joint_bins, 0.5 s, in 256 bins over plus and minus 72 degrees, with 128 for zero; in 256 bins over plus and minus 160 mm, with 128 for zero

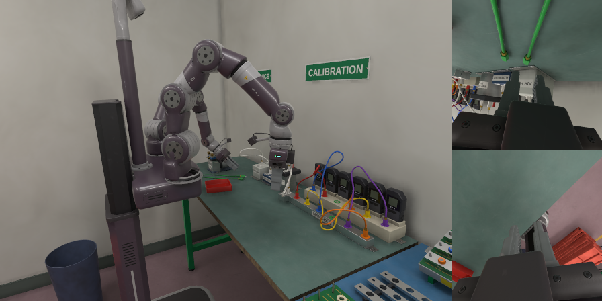R joints 39 2 30 105 0 48 1, 304 -386 215, -7 5 -100, -65 -76 0, 23. L joints 31 34 42 90 -86 -44 -161, 483 263 62, 54 -48 -69, 67 75 0, 23. Torso joints 712. Base. Camera -150 -1024 533, 40 88 -25, 91 -42 -5

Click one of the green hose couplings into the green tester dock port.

128 128 128 128 128 128 128 61 121 139 130 117 138 129 124 63 128 128 128 128
